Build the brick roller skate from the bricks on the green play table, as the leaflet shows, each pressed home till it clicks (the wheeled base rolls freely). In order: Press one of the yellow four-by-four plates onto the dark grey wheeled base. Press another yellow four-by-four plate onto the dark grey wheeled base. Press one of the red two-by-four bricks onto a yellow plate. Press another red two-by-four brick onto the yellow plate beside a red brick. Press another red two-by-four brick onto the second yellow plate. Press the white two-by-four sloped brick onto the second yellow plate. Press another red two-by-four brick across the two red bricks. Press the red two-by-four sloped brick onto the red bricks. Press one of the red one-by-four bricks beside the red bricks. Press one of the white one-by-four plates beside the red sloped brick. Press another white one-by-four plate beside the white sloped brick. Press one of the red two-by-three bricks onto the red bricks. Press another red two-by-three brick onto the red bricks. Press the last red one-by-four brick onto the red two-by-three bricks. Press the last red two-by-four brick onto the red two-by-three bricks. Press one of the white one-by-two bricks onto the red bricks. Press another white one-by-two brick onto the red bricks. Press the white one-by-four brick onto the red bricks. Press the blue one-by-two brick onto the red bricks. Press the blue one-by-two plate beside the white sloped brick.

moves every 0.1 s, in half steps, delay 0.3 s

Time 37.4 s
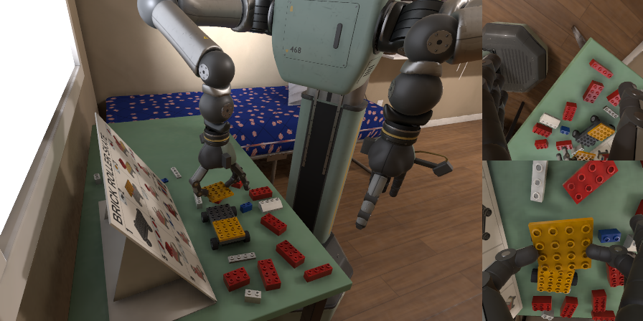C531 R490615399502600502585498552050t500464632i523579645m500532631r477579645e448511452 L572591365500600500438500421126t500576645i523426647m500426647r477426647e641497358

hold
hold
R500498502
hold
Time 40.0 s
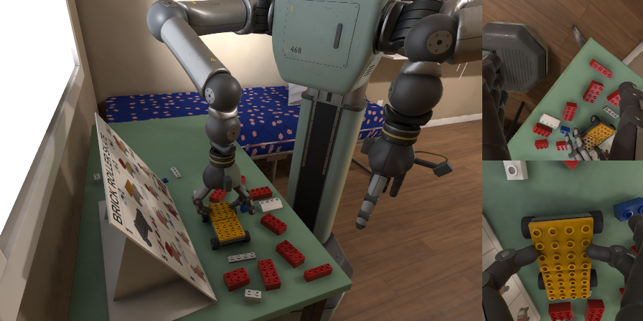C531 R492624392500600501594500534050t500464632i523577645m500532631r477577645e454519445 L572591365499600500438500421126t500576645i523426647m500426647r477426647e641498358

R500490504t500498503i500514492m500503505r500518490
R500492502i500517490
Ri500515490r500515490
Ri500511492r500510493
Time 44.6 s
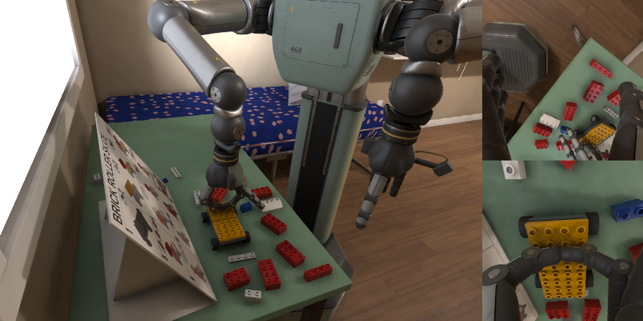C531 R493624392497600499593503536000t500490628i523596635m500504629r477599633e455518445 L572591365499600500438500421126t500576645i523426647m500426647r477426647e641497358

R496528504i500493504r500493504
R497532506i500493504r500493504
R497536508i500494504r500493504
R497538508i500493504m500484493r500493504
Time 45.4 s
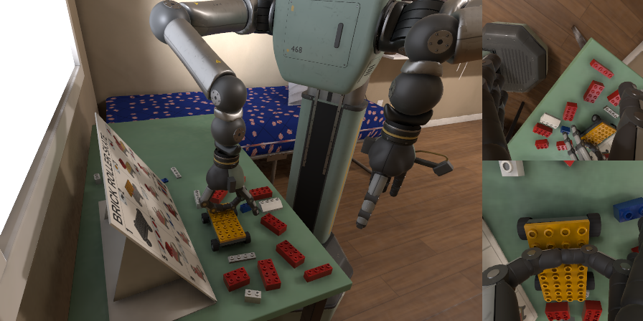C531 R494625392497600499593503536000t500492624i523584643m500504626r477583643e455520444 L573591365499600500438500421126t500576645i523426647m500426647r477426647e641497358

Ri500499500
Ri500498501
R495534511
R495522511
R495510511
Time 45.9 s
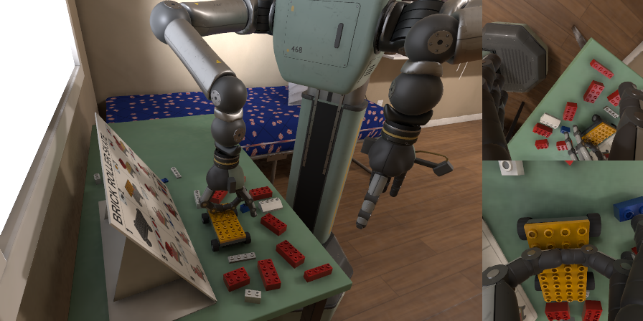C531 R494625392497600499593503536000t500492624i523580644m500504625r477578645e456520444 L573591365499600500438500421126t500576645i523426647m500426647r477426647e641497358

R497500506i500499500
R496492504
R498486504m500484491e500484500
R497482494
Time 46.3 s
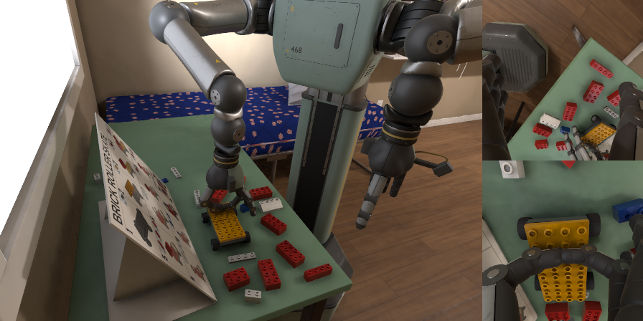C531 R493625392497600499593503536000t500492625i523578645m500504627r477577645e455520444 L572591365499600500438500421126t500576645i523426647m500426647r477426647e641498358

R491488473t500510494m500484489
R488496465
R492500479
R498500496
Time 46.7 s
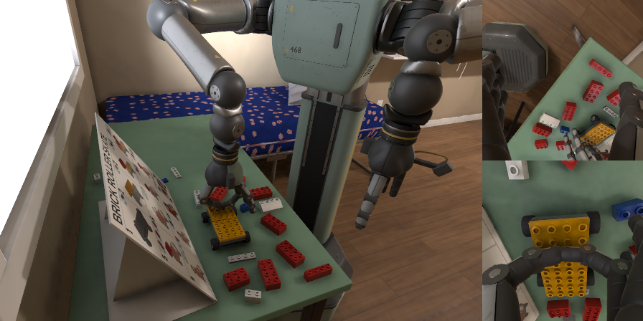C531 R493622392497600500593503536000t500491628i523577645m500503629r477577645e455517444 L572591365499600500438500421126t500576645i523426647m500426647r477426647e641497358

hold
Rt500507495i500496502m500487491r500497501
R498500500t500503498i500493503m500493496r500493503
R498502498498500500500t500499500m500500499
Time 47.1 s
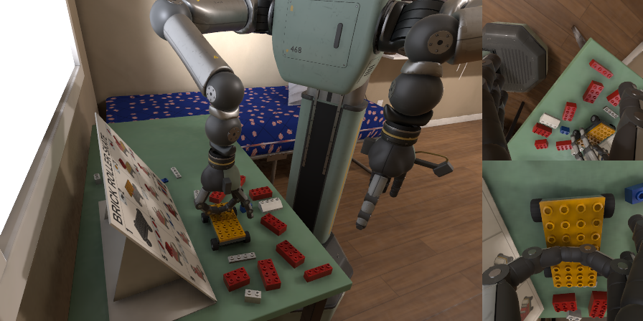C531 R491622387497600500593503536000t500491628i523577645m500503629r477577645e457517442 L572591365499600500438500421126t500576645i523426647m500426647r477426647e641497358

R498508500t500499500i500504498r500504499
R498514502i500511495m500500499r500511495
R500516502i500514493r500514493
R500514502i500511494r500511494
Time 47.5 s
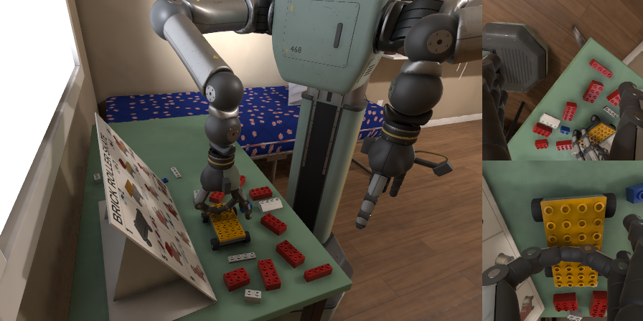C531 R491622386497600499593503536000t500490628i523572647m500504630r477572647e457517442 L572591365499600500438500421126t500576645i523426647m500426647r477426647e641497358

R500520504t500504498i500508496m500493496r500508495
R499526506t500508496i500503499m500487493r500503499
R499530506t500509496i500497502m500485492r500497502
R499530506t500509497i500494503r500493504
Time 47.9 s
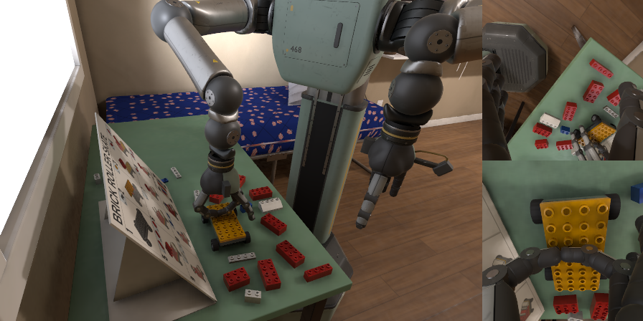C531 R491624386497600498593503536000t500490627i523585641m500504628r477585641e457518442 L572591365499600500438500421126t500576645i523426647m500426647r477426647e641497358

R497532506i500495503r500494503
Ri500495503m500485494r500495503
R497530508i500495502r500495502
Rt500510498i500497501
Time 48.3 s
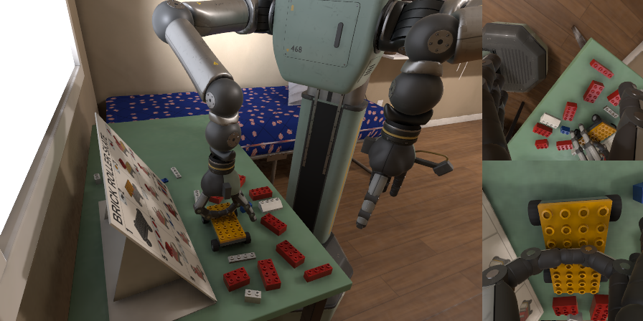C531 R491625386497600498593504536000t500491625i523585642m500503626r477585642e458519442 L573591365499600500438500421126t500576645i523426647m500426647r477426647e641497358

Ri500498501
R497522510i500499501
R497512510i500498501
R499502508
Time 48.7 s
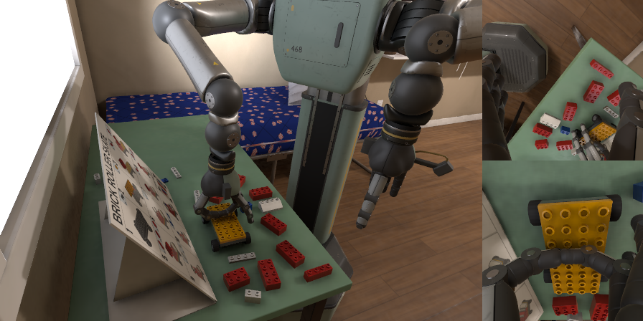C531 R491625385497600498593503536000t500491624i523579644m500504625r477578645e458520442 L572591365499600500438500421126t500576645i523426647m500426647r477426647e641497358

R499494506m500484493
R498488504
R501482506m500484490
R503484530t500510494
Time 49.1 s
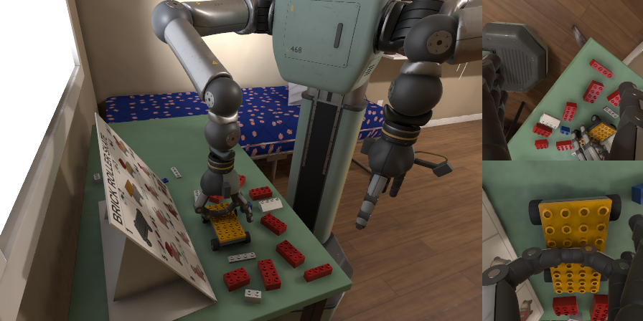C531 R491625386497600498593503536000t500492626i523578645m500503628r477578645e457519442 L572591365500600500438500421126t500576645i523426647m500426647r477426647e641497358

R505492552
R502498538
hold
hold
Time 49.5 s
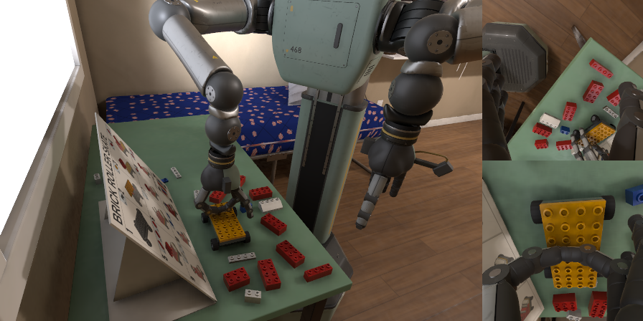C531 R491622389497600499593503536000t500492628i523577645m500503630r477578645e456517444 L572591365499600500438500421126t500576645i523426647m500426647r477426647e641497358

Rt500508495i500497501m500487491r500497502
R501500506t500504497i500494502m500493495r500493503
R501500512t500499499i500493503m500499499r500493503
R501506514i500503499m500500499r500502499
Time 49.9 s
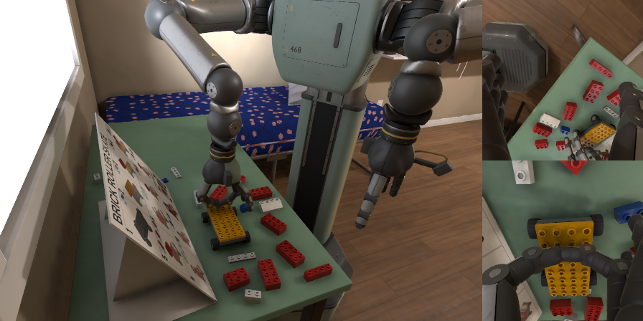C531 R491622393497600499593503536000t500492628i523577645m500503630r477578645e453517446 L572591365500600500438500421126t500576645i523426647m500426647r477426647e641497358

R501512508t500499499i500511495r500510495
R500514504i500514493r500514494 L500498502
R500514502i500511494r500512494
R498514502i500508496m500499500r500508496
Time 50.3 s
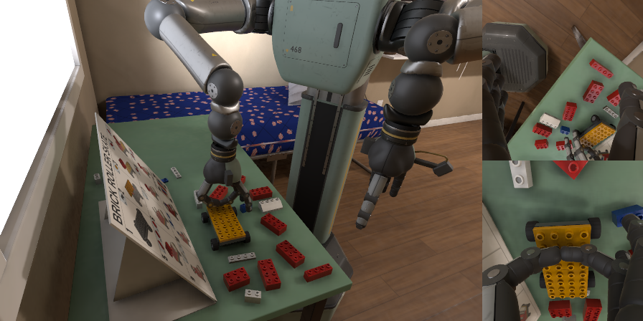C531 R492623395497600499593503536000t500490628i523573647m500504630r477573647e453518447 L572591365499600500438500421126t500576645i523426647m500426647r477426647e641497358

R498520502t500505498i500506497m500493497r500505497
R498526504t500509496i500501500m500488493r500501499
R499532506t500510496i500496502m500486492r500497502
R497532506i500495503m500486493r500494503
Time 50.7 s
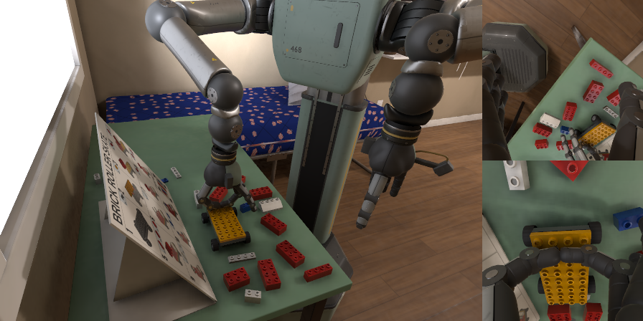C531 R492625395497600499593503536000t500489627i523587640m500504628r477587641e453519447 L572591365499600500438500421126t500576645i523426647m500426647r477426647e641497358

R497530508t500509498i500495503m500486494r500493504
Ri500494503
Rt500510498r500495502
Rm500485494
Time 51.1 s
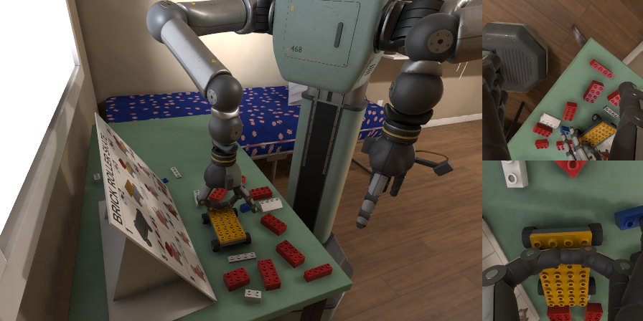C531 R492626394498600498593503536000t500491624i523586641m500503626r477586641e453520446 L573591365499600500438500421126t500576645i523426647m500426647r477426647e641497358

Ri500496502r500497501
Ri500496502
R497528510
R497518510i500496502
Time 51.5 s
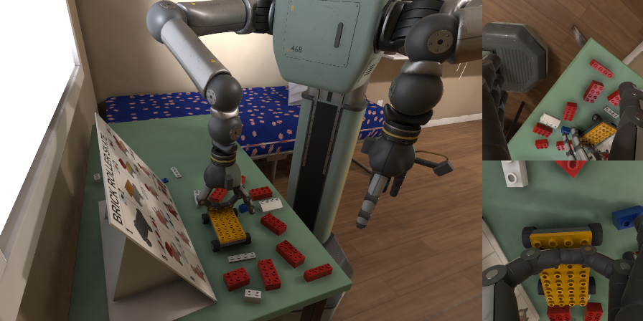C531 R492625394498600498593503536000t500491625i523582643m500503626r477579644e453520447 L572591365499600500438500421126t500576645i523426647m500426647r477426647e641497358

R497508508
R499500506
R499492506
R498486504t500510495
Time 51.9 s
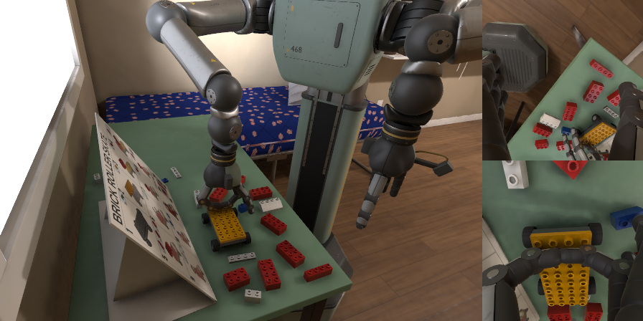C531 R492625394498600498593503536000t500491626i523580644m500503627r477578645e453520447 L572591365499600500438500421126t500576645i523426647m500426647r477426647e641497358

R500476502m500484489
R500466502m500484489 L500498504
R500468502
R500484504
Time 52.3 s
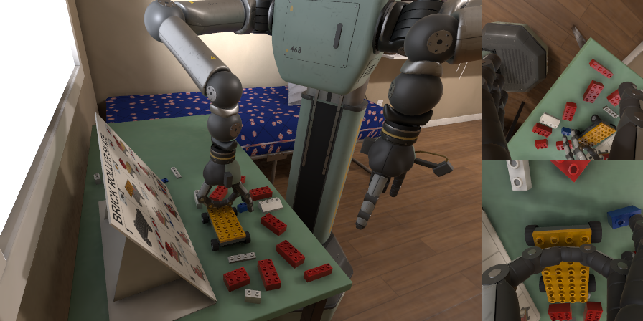C531 R492623395497600499593503536000t500491628i523578645m500503629r477578645e452519447 L572591365500600500438500421126t500576645i523426647m500426647r477426647e641497358

hold
hold
R500498502t500508495m500488492
Rt500502503i500504498m500494500r500503499
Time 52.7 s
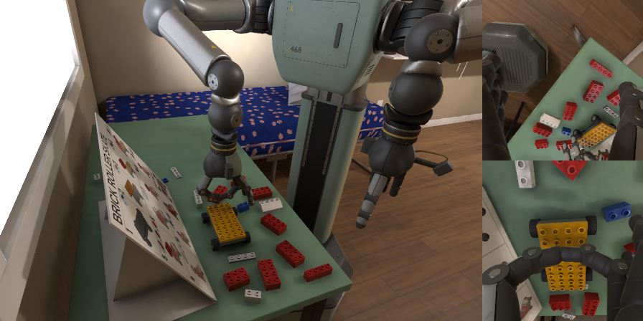C531 R492618395497600499593503536000t500491628i523578645m500503629r477578645e452516447 L572591365499600500438500421126t500576645i523426647m500426647r477426647e641497358

Rt500479518i500512493m500519517r500511494
Rt500451520i500519488m500548521r500517490
Rt500439512i500519487m500569512r500517489
Rt500452502i500514490m500552501r500512491
Rt500472496m500529494r500509493
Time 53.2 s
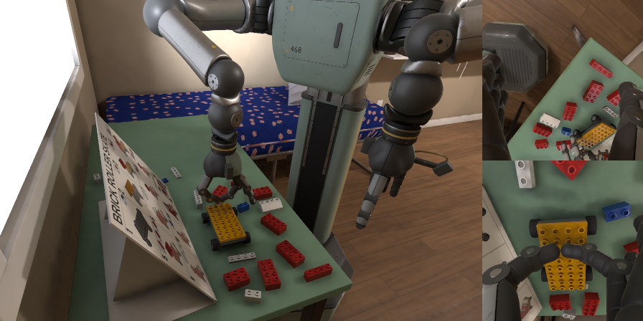C531 R492618395497600499593503536011t500483639i523585642m500511641r477585642e452516447 L572591365499600500438500421126t500576645i523426647m500426647r477426647e641497358

Rt500487496m500510496
Rt500493497i500501499
R498498504500498500500t500498499m500500499
R499486510500490498500t500503499m500495500
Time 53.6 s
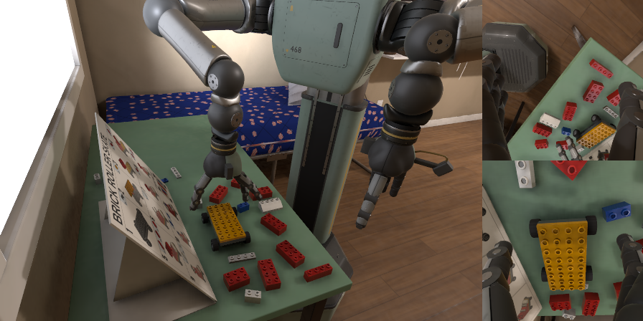C531 R492618395497600499593503536126t500429647i523602630m500572647r477601631e452516447 L572591365499600500438500421126t500576645i523426647m500426647r477426647e641497358

R498474518500480498500t500507500m500491500
R497476528502470498500t500510500m500490500
R496486537502468498500t500511500m500490500
R494494539502468498500t500509500m500490500
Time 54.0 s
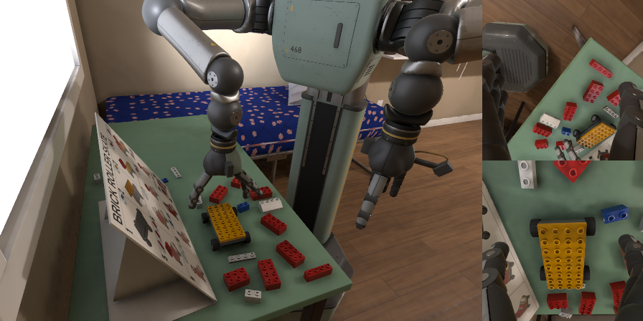C531 R492616396498600499591502541125t500428645i523602629m500570647r477603629e451515448 L572591365499600500438500421126t500576645i523426647m500426647r477426647e641497358

R496498541502466498500t500507500m500489500
R496498541502466498500t500506499m500489500
R496498541502468498500t500506499m500495500
R494500541504468498500t500507499m500495500
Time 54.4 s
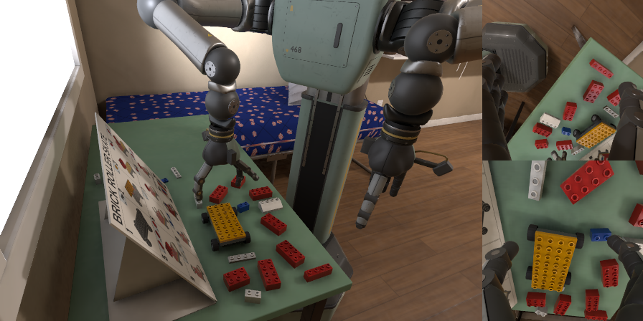C531 R491614403500600500579500561100t500440646i523603629m500557647r477603629e447511453 L572591365499600500438500421126t500576645i523426647m500426647r477426647e641497358

R494502541504466498500t500508500
R496504541504466498500t500499500i500499501m500494500r500499501e488492517
R496508539504468498500t500506501i500496504m500484499r500496504e490494515
R497516530502470498500t500499500i500501500m500499500r500501500e495502509
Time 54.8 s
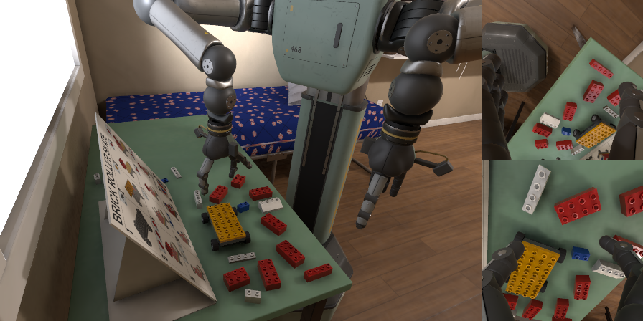C531 R490614412501600502561498579085t500446645i523603629m500549647r477603629e443510458 L572591365499600500438500421126t500576645i523426647m500426647r477426647e641497358

R498524522502474500500t500503500i500501499m500504500r500501499
R497516512502486500500t500503499m500507500
R498506504 L500498502
Rt500502500i500502498r500502498
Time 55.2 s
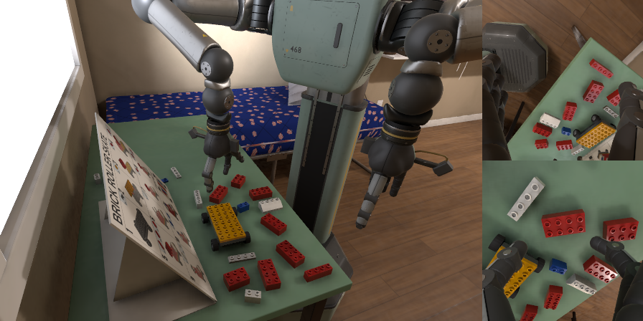C531 R489617419502600504540496591075t500449645i523602630m500541647r477602630e441509461 L572591365499600500438500421126t500576645i523426647m500426647r477426647e641497358

hold
R500502502i500503497r500503497
R500522504500498500500
R500544504
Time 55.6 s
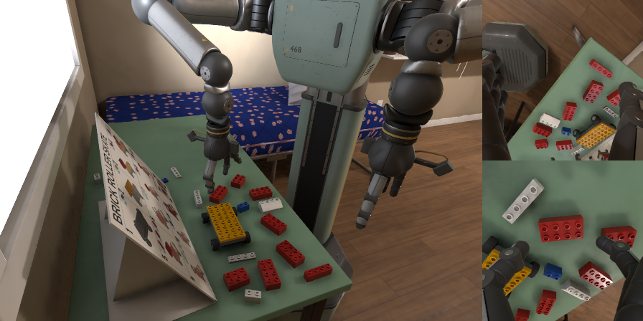C531 R489618420502600505537495593077t500452645i523601631m500546646r477600631e441510461 L572591365500600500438500421126t500576645i523426647m500426647r477426647e641497358

R500548502
R500542504
R500524504
R500506502
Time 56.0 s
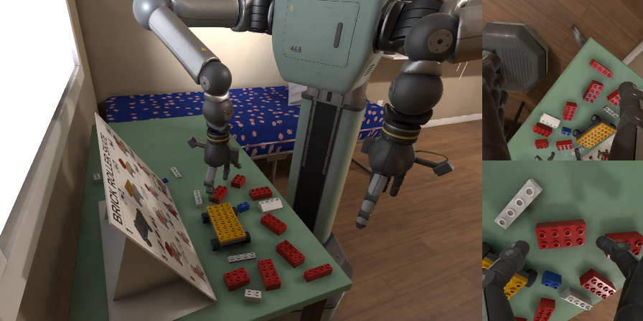C531 R489625420502600505536494593077t500452645i523601631m500546646r477600631e442514460 L572591365499600500438500421126t500576645i523426647m500426647r477426647e641497358

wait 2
Rt500503500i500502498m500496500r500502498
Rt500506500m500493500
Rt500509500m500490500
Rt500510500m500495500
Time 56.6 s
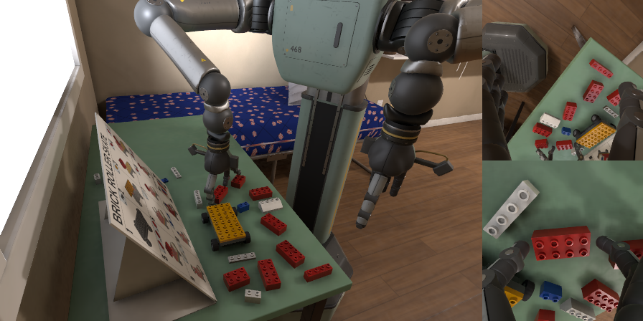C531 R489629420502600505536495593077t500452645i523600631m500546646r477600631e442518459 L572591365499600500438500421126t500576645i523426647m500426647r477426647e641497358

Rt500504500m500495500
Rt500499500m500499500
Rt500511498i500501499m500479496r500501499
Rt500525494i500498501m500461488r500498501
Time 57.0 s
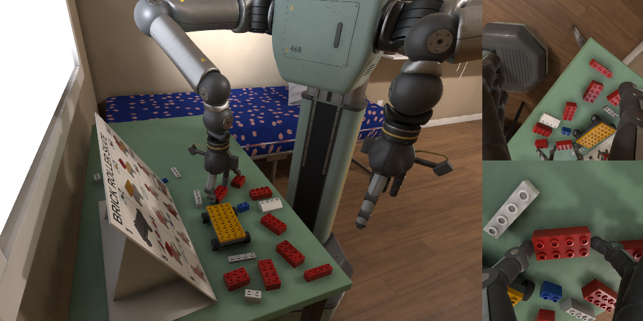C531 R489629420502600505536495593061t500460645i523600632m500539647r477600632e442518459 L572591365499600500438500421126t500576645i523426647m500426647r477426647e641497358

Rt500536489i500495504m500451479r500495504
Rt500535489i500494504r500495504
R500488502500498500500i500496503m500453480r500496503
R500468502500496500500t500532491i500498502m500455482r500496503
R500446500498488500500t500530492m500457484
R501424494498478500500t500528493i500499500m500459485r500498501
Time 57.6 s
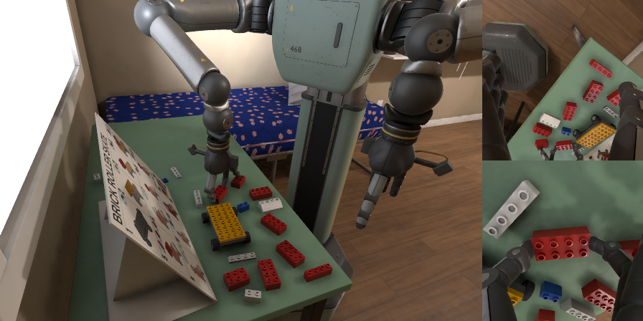C531 R489629420502600505536495593057t500461645i523592638m500535646r477594637e442518459 L572591365500600500438500421126t500576645i523426647m500426647r477426647e641497358

R504424476500470502500m500460486
R510440445502466500500t500527493i500497502m500461486e534452460
R514466420502464500500i500495503m500461487r500497502
R514486406500464500500
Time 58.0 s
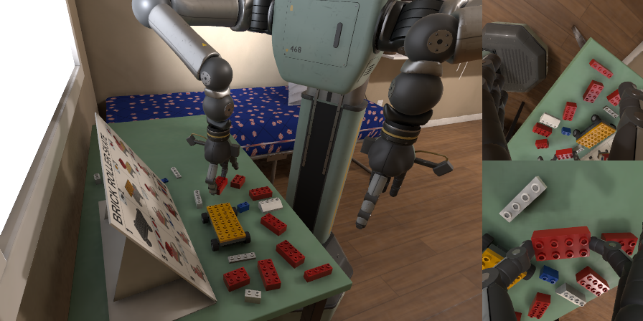C531 R489618419501600504527495596057t500461645i523589640m500535646r477589640e442511460 L572591365500600500438500421126t500576645i523426647m500426647r477426647e641497358

R512498406500466500500i500498501r500496502
R512498406500466500500t500526494i500498501r500499500
R513500408498466500500r500499500
R513504412498466500500r500497501
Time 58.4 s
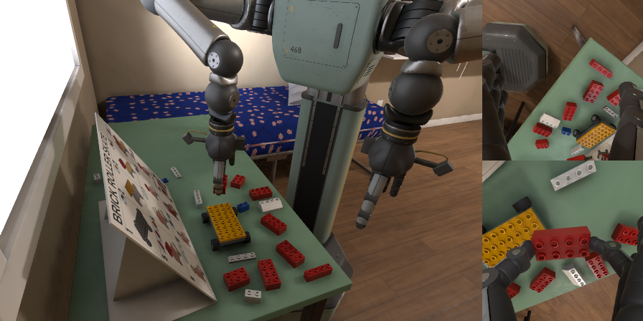C531 R491610403500600506501494600057t500461645i523584642m500536646r477587641e450503450 L572591365500600500438500421126t500576645i523426647m500426647r477426647e641497358

R511514429500472500500i500498501m500462487r500496502
R507528455498478500500r500495502
R502530480498486500500
R500514496r500496501
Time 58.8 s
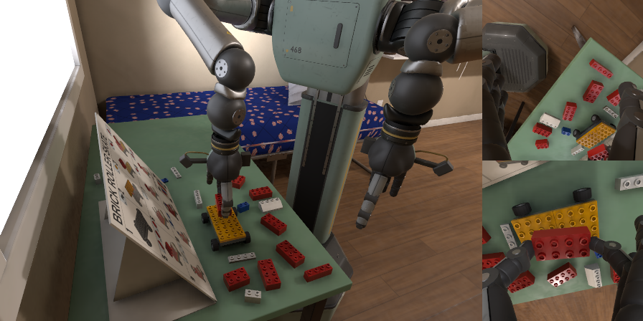C531 R494610382499600505475494597057t500461645i523583643m500536646r477584642e465504437 L572591365500600500438500421126t500576645i523426647m500426647r477426647e641497358

hold
hold
hold
R496504500498500500500
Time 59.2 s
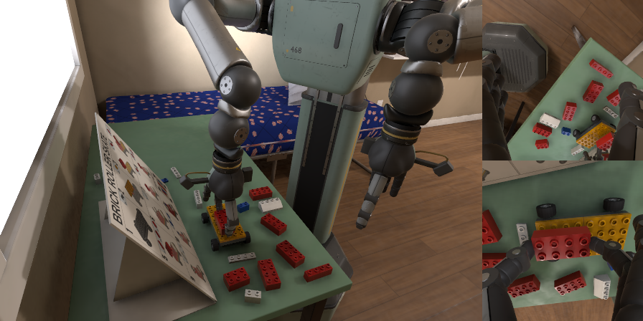C531 R495616375498600505464494593057t500461645i523582644m500536646r477578645e472508433 L572591365500600500438500421126t500576645i523426647m500426647r477426647e641497358

R492510501
R494510503498500500500
R498508502
hold
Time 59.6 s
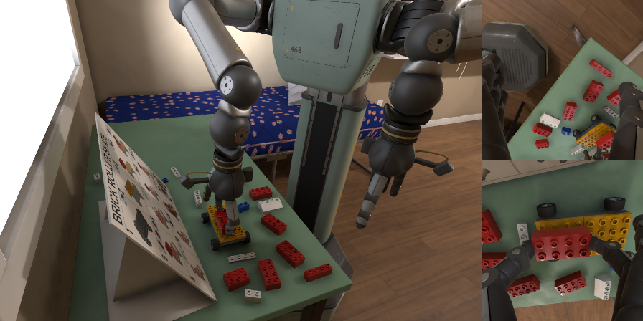C531 R495616375498600505464495593057t500461645i523582644m500536646r477577645e471508433 L572591365499600500438500421126t500576645i523426647m500426647r477426647e641497358

hold
hold
hold
R498500502
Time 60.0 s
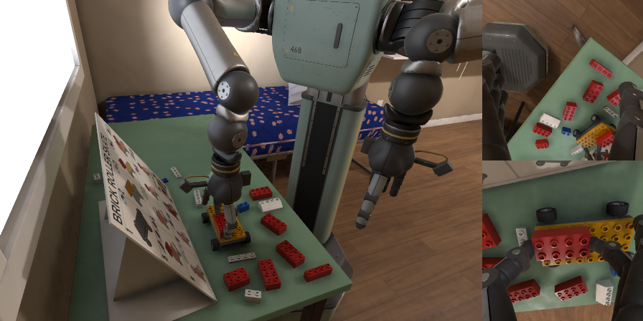C531 R494618375498600504464496593057t500461645i523582644m500536646r477577645e471509433 L572591365500600500438500421126t500576645i523426647m500426647r477426647e641497358

R498502502
R500504502
R500504502
hold
hold
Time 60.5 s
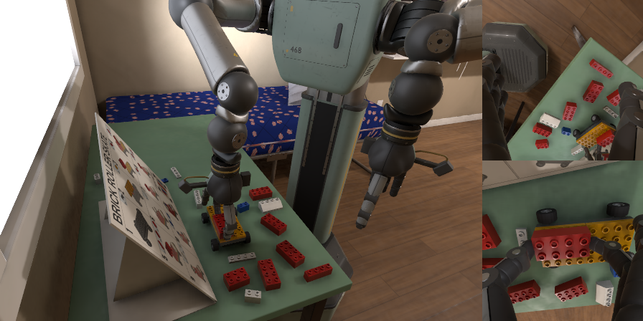C531 R494619375498600504464496593057t500461645i523582644m500536646r477577645e471510433 L572591365499600500438500421126t500576645i523426647m500426647r477426647e641497358

R498506504
R498512504
R499518506
R499522506
